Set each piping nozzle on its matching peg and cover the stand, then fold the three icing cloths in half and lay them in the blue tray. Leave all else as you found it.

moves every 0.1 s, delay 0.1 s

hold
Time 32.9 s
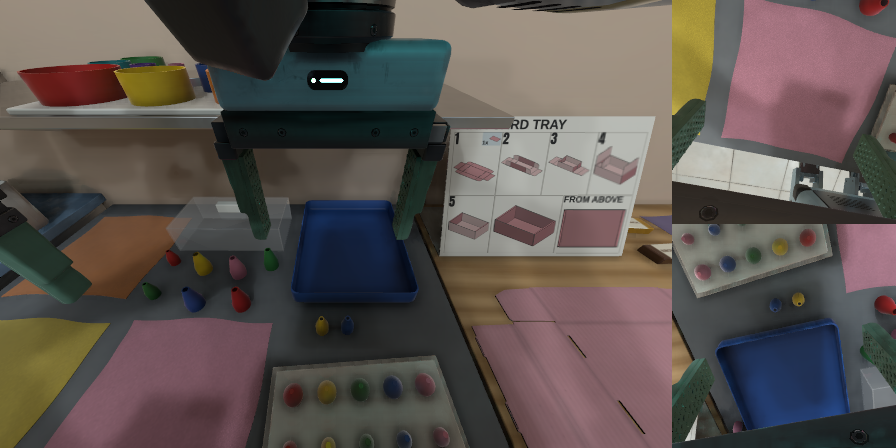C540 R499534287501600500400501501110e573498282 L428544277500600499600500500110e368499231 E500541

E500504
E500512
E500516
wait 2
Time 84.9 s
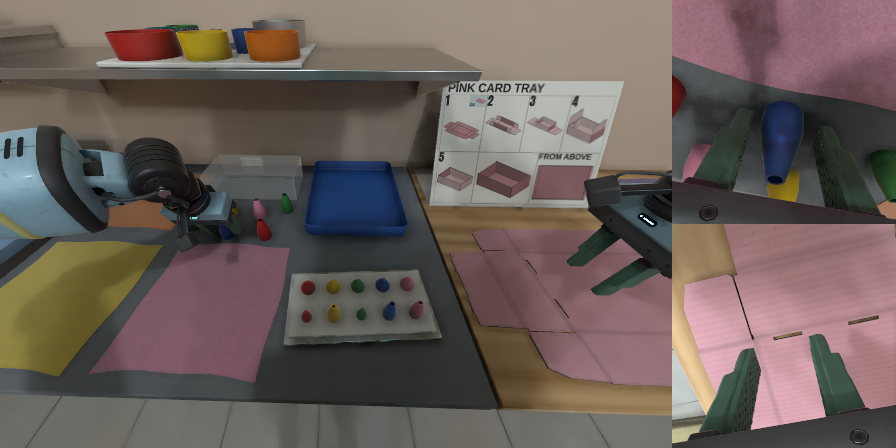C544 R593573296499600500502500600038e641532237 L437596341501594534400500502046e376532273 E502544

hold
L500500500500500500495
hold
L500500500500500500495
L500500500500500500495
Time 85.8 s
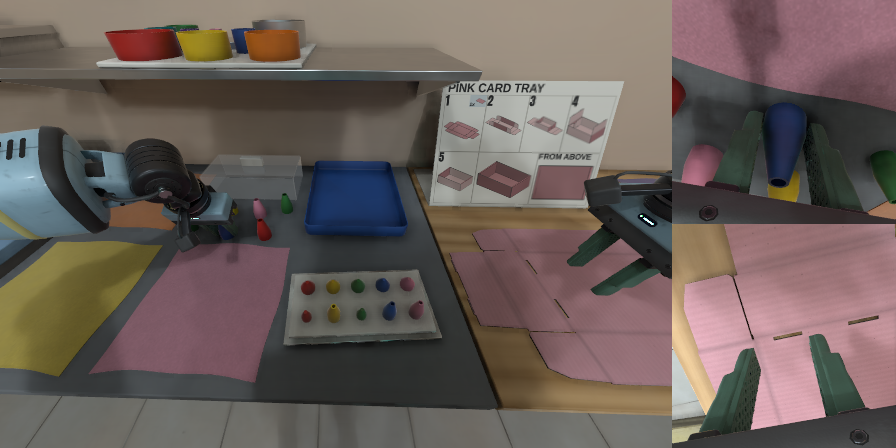C544 R593573296499600500502500600038e641532237 L437596341501594534400500502032e376532273 E502544

hold
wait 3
L501492497
L501484495
L502479492500501500500
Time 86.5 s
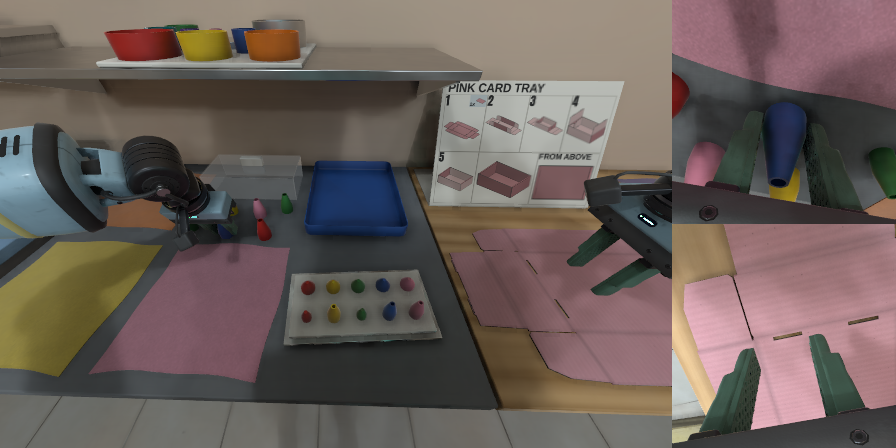C544 R593573296499600500502500600038e641532237 L437592340501594534400500502031e376531273 E502544

L503479490500503500500
L507482490500508500500
L511487489500513500500e499491496
L516489489500515500500e500492498
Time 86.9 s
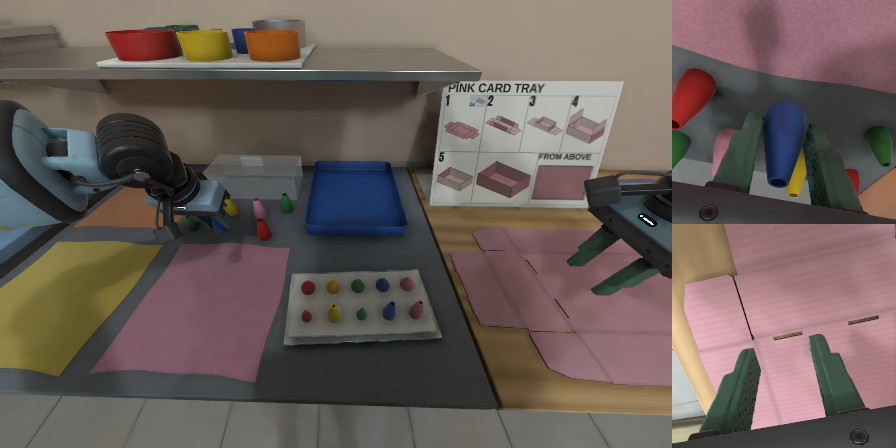C544 R593573296499600500502500600038e641532237 L440584335505594534401500514031e374528270 E502544

L520490489500515500500
L524492489500515500500
L527493488500515500500
L529493489500516500500
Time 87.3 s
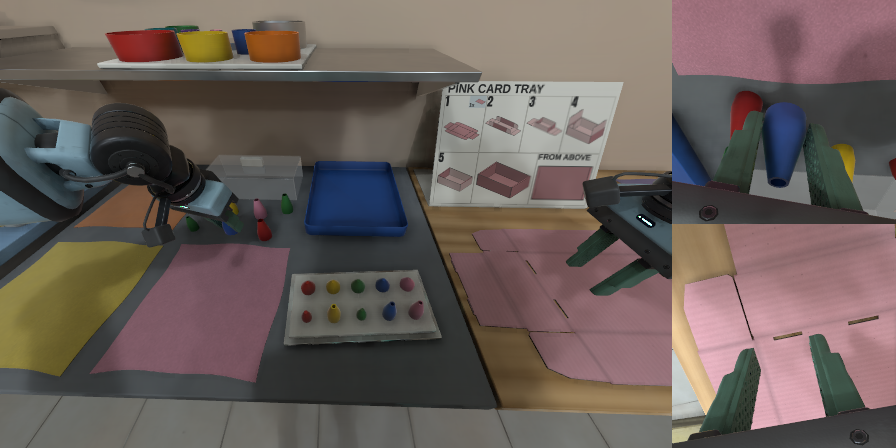C544 R593574296499600500502500600038e641532237 L450581330512594532407500537031e376526272 E502544

L530495489500516500500
L530496489500515500500
L531497489500515500500e513495511
L530498490500515500500e514495511
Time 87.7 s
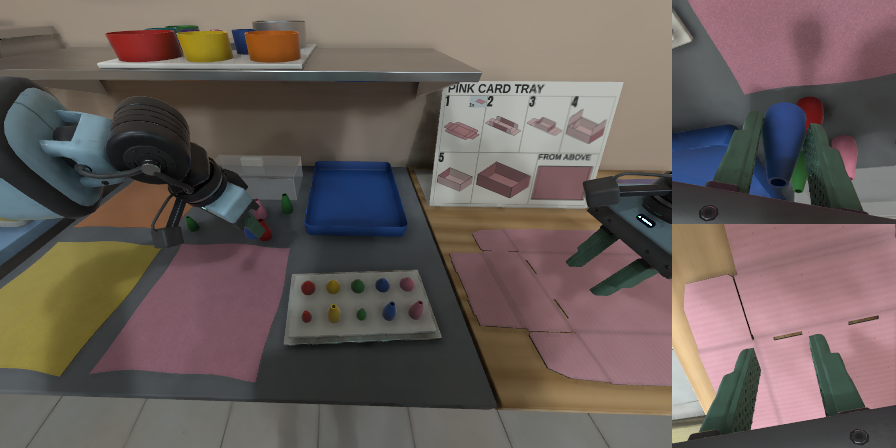C544 R593573296499600500502500600038e641532237 L463579325519594528418499558031e382525277 E502544

L529499490500515499500e514498511
L529499490500515499500e514499511
L529500490500515500500e517497512
L530501490500515500500
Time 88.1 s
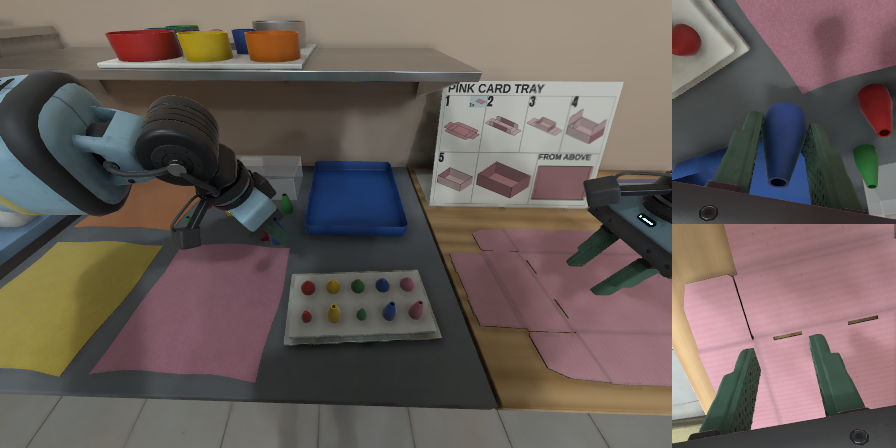C544 R593573296499600500502500600038e641532237 L476579320526594523434500575031e389524282 E502544

L532500490500515500500
L533501490500515500500
L533500491500515500500
L533501491500515500500
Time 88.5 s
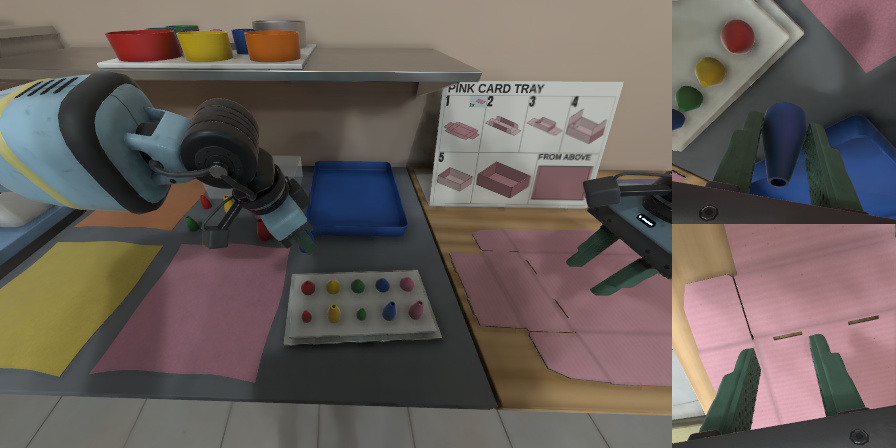C544 R593573296499600500502500600038e641532237 L490579316530594516453500588031e398524288 E502544

L533501490500516500500
L533501490500515499500
L534501490500515499500e526500510
L533502489500514500500
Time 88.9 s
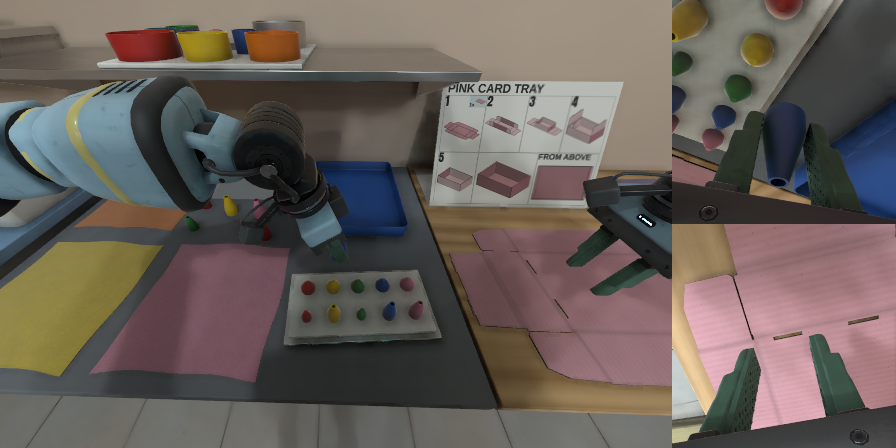C544 R593573296499600500502500600038e641532237 L505580311533594508475500597031e410525294 E502544

L532503489500513500500
L529507489500511500500
L525509490500509500500
L519508492500506500500
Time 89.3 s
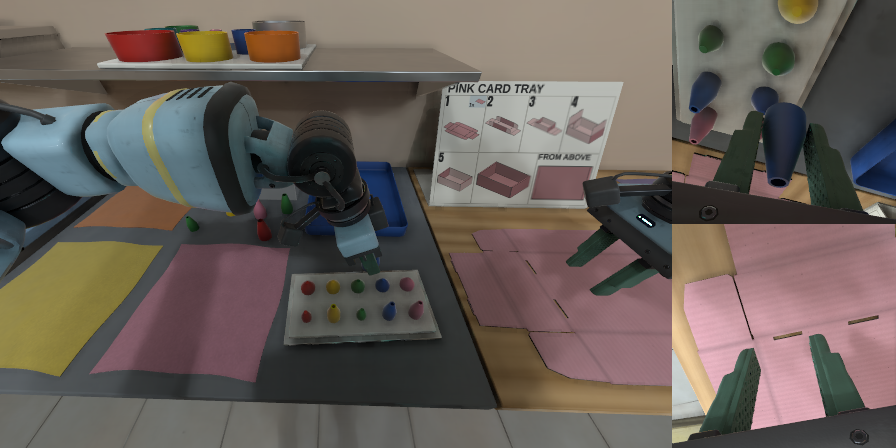C544 R593574296499600500502500600038e641532237 L518582306534594502492500600031e422527297 E502544

L513505495500504499500
L506503497
hold
L500500500
